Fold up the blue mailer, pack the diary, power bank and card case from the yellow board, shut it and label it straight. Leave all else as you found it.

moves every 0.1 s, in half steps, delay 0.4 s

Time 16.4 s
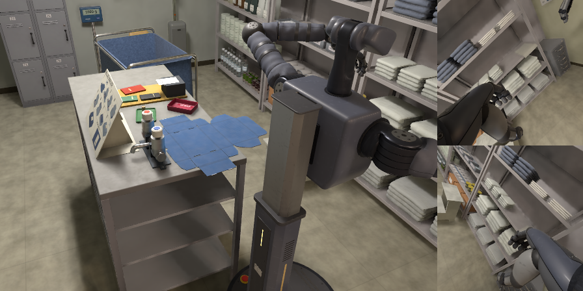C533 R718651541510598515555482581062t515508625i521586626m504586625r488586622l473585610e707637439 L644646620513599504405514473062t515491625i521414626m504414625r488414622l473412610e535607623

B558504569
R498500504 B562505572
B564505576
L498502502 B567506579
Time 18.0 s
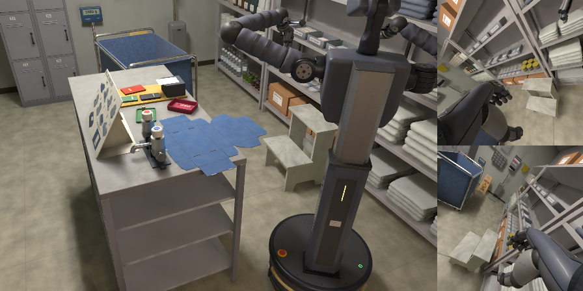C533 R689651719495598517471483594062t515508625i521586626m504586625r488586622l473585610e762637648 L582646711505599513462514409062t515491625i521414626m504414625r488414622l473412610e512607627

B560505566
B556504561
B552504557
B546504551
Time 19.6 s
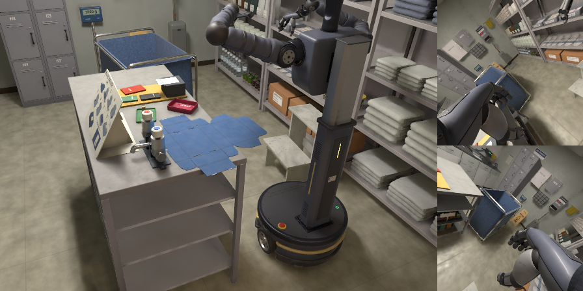C533 R601651793487599511426483564062t515508625i521586626m504586625r488586622l473585610e701637770 L514646730498599513516513402062t515491625i521414626m504414625r488414622l473412610e499606621

hold
hold
hold
hold
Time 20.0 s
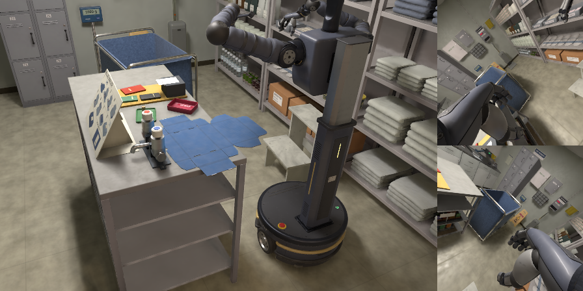C533 R601651793487598511425483564062t515508625i521586626m504586625r488586622l473585610e702637770 L515646729498599513516514402062t515491625i521414626m504414625r488414622l473412610e499606621

hold
B501500503
B506500514
B514500532
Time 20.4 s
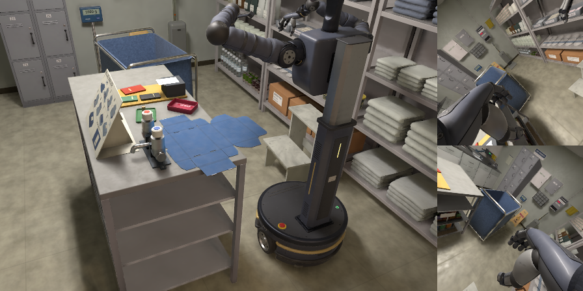C533 R601651793487598511425483564062t515508625i521586626m504586625r488586622l473585610e701637770 L515646729498599513516514402062t515491625i521414626m504414625r488414622l473412610e499606621

R494502500 L496502500 B521501547
B525501554
R492502502 L492504500 B527501555
B526501552
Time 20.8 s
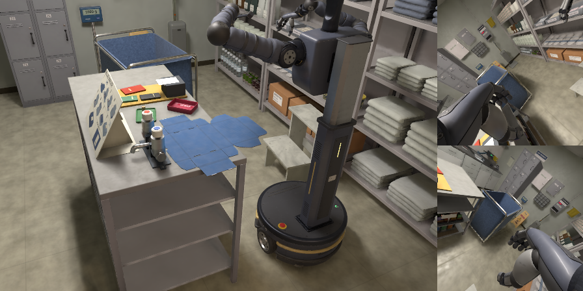C533 R593650793486598511422482560062t515508625i521586626m504586625r488586622l473585610e694637777 L510645725496599513521514403062t515491625i521414626m504414625r488414622l473412610e500606616

B521500546
B514500532
B507500516
R506498498 L506496500 B501500508
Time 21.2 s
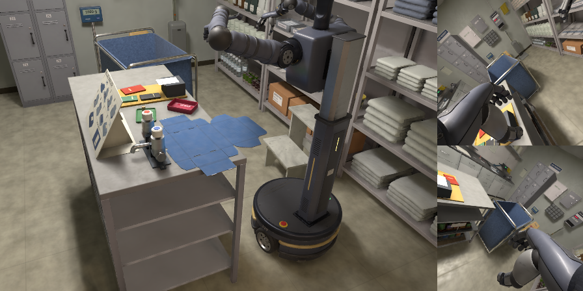C533 R562651794485599508413483545062t515508625i521586626m504586625r488586622l473585610e665637795 L492646712495599512538513409062t515491625i521414626m504414625r488414622l473412610e503607603

R508498500 B499500511
L504498502 B499500521
R498500498 L498500498 B500500530
B500500536
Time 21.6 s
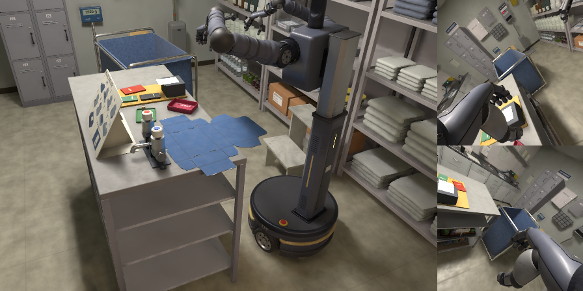C533 R552651793484599507410483540062t515508625i521586626m504586625r488586622l473585610e655637801 L487646708494599512543513411062t515491625i521414626m504414625r488414622l473412610e504607599

B500500543
L502500498 B500500549
R502498498 B500500555
B499500561
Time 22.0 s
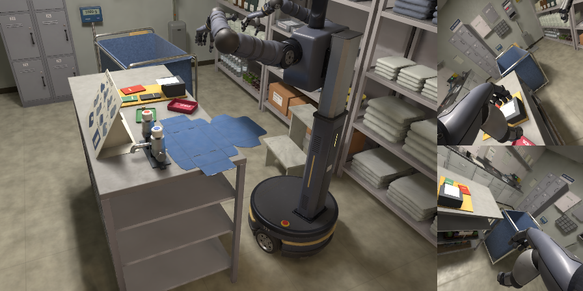C533 R543651788484598506407483533062t515508625i521586626m504586625r488586622l473585610e645637803 L485646697493599512550514414062t515491625i521414626m504414625r488414622l473412610e510606591

B499500567
B500500572
L500500498 B500500575
R500500500 L500500498 B499500578
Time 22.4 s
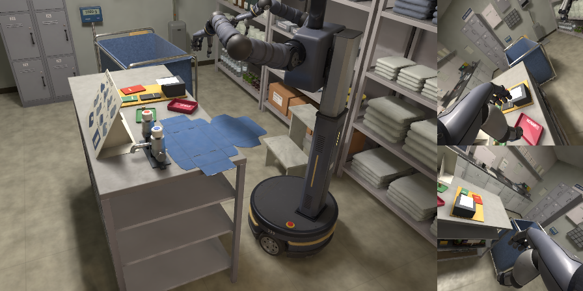C533 R525651774483598503403483518062t515508625i521586626m504586625r488586622l473585610e623637805 L483646675491599510563514423062t515491625i521414626m504414625r488414622l473412610e524607574

R500500500 B499500581
B500500584
B500500585
B499500585
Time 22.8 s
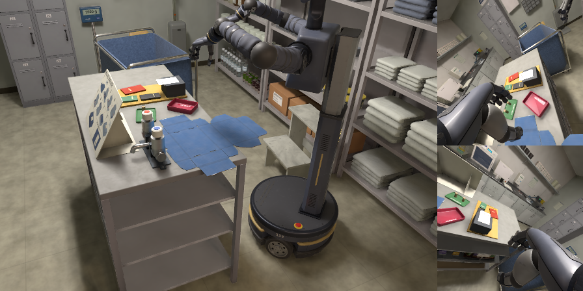C533 R504651750483598499402483496062t515508625i521586626m504586625r488586622l473585610e593637802 L484646644489599508578513439062t515491625i521414626m504414625r488414622l473412610e547607554

B499500584
B499500583
B500500581
B500500578
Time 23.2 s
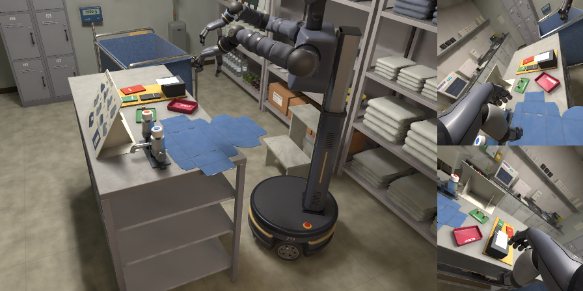C533 R487651718483598495406483472062t515508625i521586626m504586625r488586622l473585610e560637790 L494646611488599505591514460062t515491625i521414626m504414625r488414622l473412610e577607539

B499500574
B499500569
B500500564
B500500559
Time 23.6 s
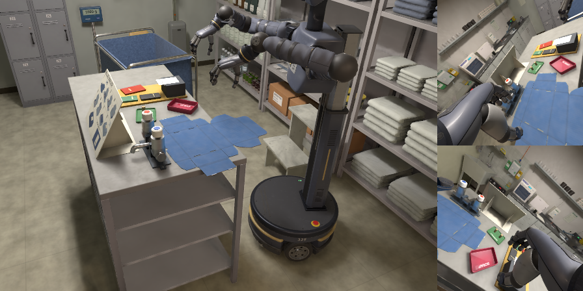C533 R479651684485598491415483450062t515508625i521586626m504586625r488586622l473585610e533637772 L512646582487599502598514483062t515491625i521414626m504414625r488414622l473412610e609607533

L498500502 B499500553
R498500502 B499500546
B500500538
R500498504 B500500531
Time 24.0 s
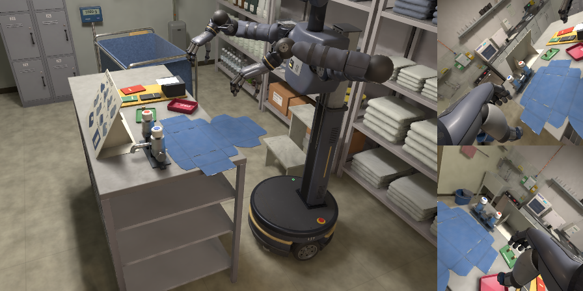C533 R479651656487598489426483435062t515508625i521586626m504586625r488586622l473585610e514637753 L531646562486599500599514503062t515491625i521414626m504414625r488414622l473412610e636607533

L498500502 B500500523
B500500515
R500500504 L498500502
hold
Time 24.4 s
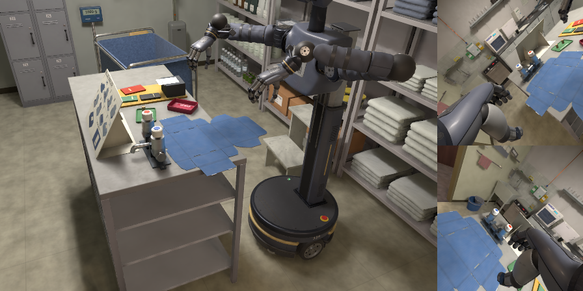C533 R481651640488598487435483426062t515508625i521586626m504586625r488586622l473585610e505637739 L544646552486599498598514514062t515491625i521414626m504414625r488414622l473412610e652607536

hold
hold
hold
hold
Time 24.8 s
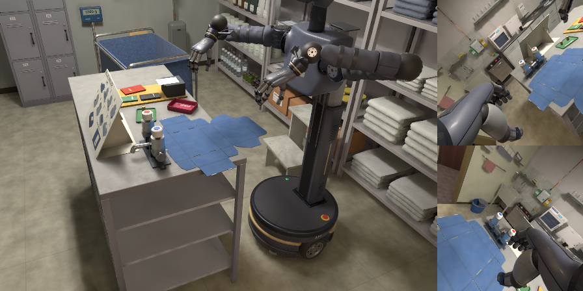C533 R482651636489598487437483425062t515508625i521586626m504586625r488586622l473585610e503637737 L547646550487599498598514517062t515491625i521414626m504414625r488414622l473412610e655606536

R492516504500496500500t500506500i500494500m500493500r500493500l500499499 L502514504502504508500t500494500i500506500m500507500r500507500l500504500
R484532509498490500500t500511500i500489500m500488500r500488500l500494499 L502528510505508516500t500489500i500511500m500512500r500512500l500509500
R474550511498486500500t500511500i500489500m500488500r500488500 L505544516505512522500t500489500i500511500m500512500r500512500l499509499
R471560513498484502500t500511500i500488500m500488500r500488500 L505552520505514526500t500489500i500512500m500512500r500512500l499509499
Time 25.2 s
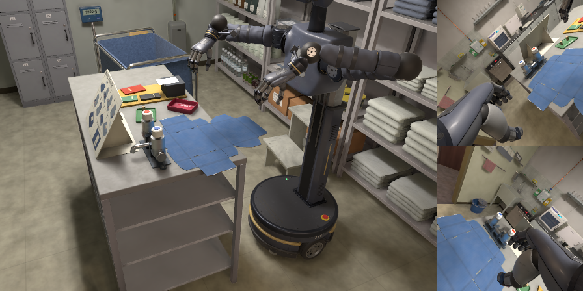C533 R482651636489598487437483425062t515508625i521586626m504586625r488586622l473585610e503637737 L547646550487599498598514517062t515491625i521414626m504414625r488414622l473412610e655606536

R467568516498480502500t500510500i500487500m500488500r500488500l499494499 L503560524507516530500t500490500m500505500r500505500l500510500e512712501
R463572518496478500500t500510500i500487500m500488500r500488500l499490500 L503564524510516534500t500492500i500506500m500505500r500505500l500505500e516716533
R461576518496480500500t500511500i500488500m500488500r500488500l500489500 L505568524510516534500t500496500i500504500m500504500r500504500l500505500e525690561
R463576520496480502500t500511500i500493500m500494500r500494500l500488500 L507568526510518534500t500496498i500504499m500503499l500503500e532652579
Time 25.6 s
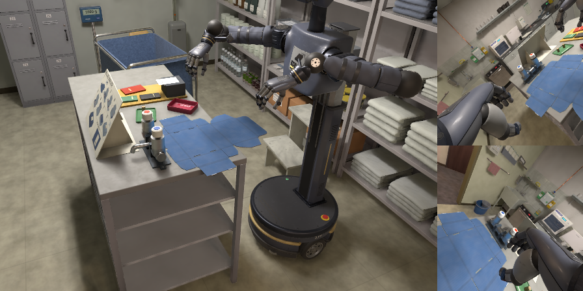C533 R477660639489598485444481419038t515520625i521573626m504573626r488573622l473579610e505643742 L547654554472596503596528510038t515480625i521427626m504428625r488427622l472423609e660631533

R463574520496478502500t500504500i500495500m500496500r500496500l500489500 L505566526510518534500t500499500i500502500m500501500r500501500l500501500
R463574520496478502500t500503499i500498499l500494500 L505568522508516534500m500501500r500501500l500502500
R463574518498478502500l500497500 L505570522508516534500
R463574518498478502500t500503500 L505570520508518534500
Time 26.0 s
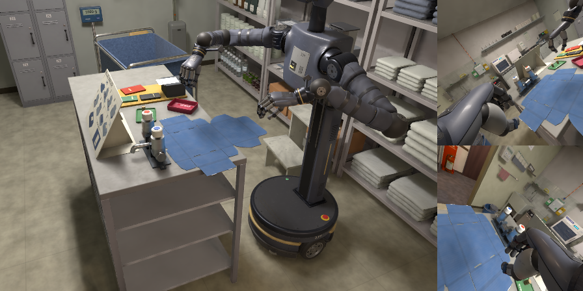C533 R469676642492598481457479412011t515532625i521559626m504559626r488559622l472567610e509650747 L547668559451586514587550501024t515473624i521434625m504433625r488433622l472430609e664671544

R461576518498478502500 L503570520508518534500
R461576516496480502500 L501570522508518534500
R463572516496480502500 L501566522508516534500
R465568516498480502500 L501564522507516532500
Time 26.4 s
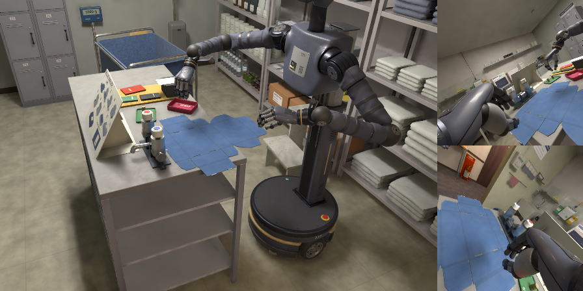C533 R462692646494597478472477407007t515535624i521557625m504557626r488558622l472560610e510656747 L547682565434570526571570495023t515472625i521434626m504434625r488434622l472432609e671689562

R475550513498484502500 L501564522507518532500
R488526507 L501568522508518534500
R496508502 L501570522508518534500
L501570524508518534500
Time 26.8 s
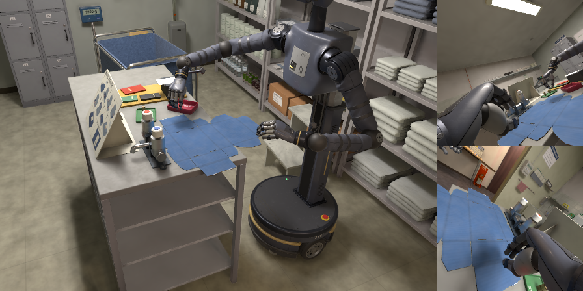C533 R454707649497597475487474404005t515537625i521557625m504557626r488558622l472560610e511665741 L547696570423550539552585493023t515472625i521434626m504434625r488434622l472432609e663706585

L501570524507518532500
L499570522507518532500
L499560518505514528500
L501544516505512522500
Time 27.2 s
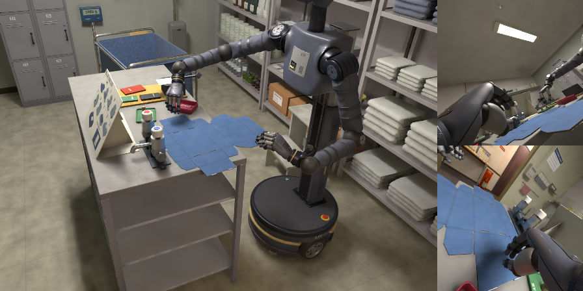C533 R452711650497596474490474404005t515537625i521557625m504557626r488558622l472560610e511667739 L548709575419527552527596493023t515472625i521434626m504434625r488434622l472432609e651714596

L500526510503508512500
L500510504
hold
hold
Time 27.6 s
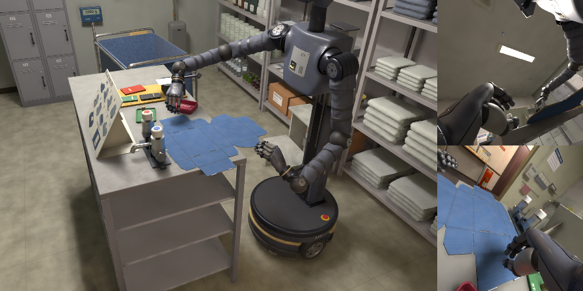C533 R452711650497597474490474404005t515537625i521557625m504557626r488558622l472560610e511667739 L548721580421506561506600497023t515472625i521434626m504434625r488434622l472432609e638716596

R500516500e498500496 L486506511
R502532500 L469512525
R502540500500498500500 L454510536
R502540500 L450504540e473506513
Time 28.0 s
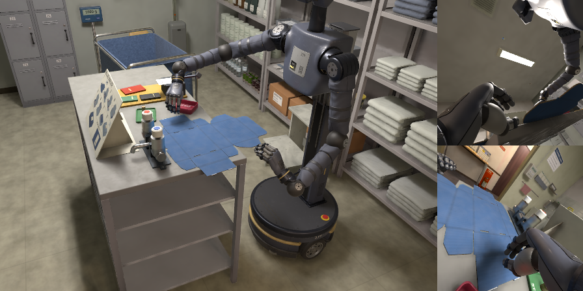C533 R452711650497597474490474404005t515537625i521557625m504557626r488558622l472560610e511667739 L548722580422505562504600497023t515472625i521434626m504434625r488434622l472432609e637716596

R500530500 L446500543e473504513
R500518500 L448500542
R502514500t499499500 L446500543
Rt499498500 L446502541
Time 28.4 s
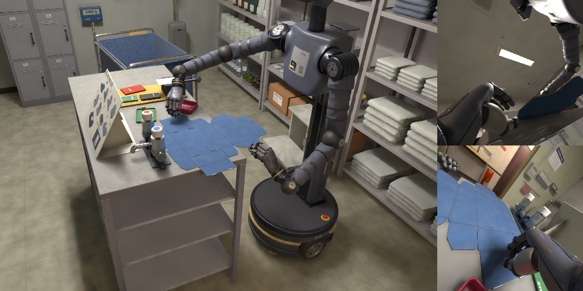C533 R452718650498597474491474404005t515537625i521557625m504557626r488558622l472560610e511669738 L539724587422505563504600497023t515472625i521434626m504434625r488434622l472432609e631717598

R500514498 L455500532
Rt499496501 L467500524
L483502513
Rt498495501
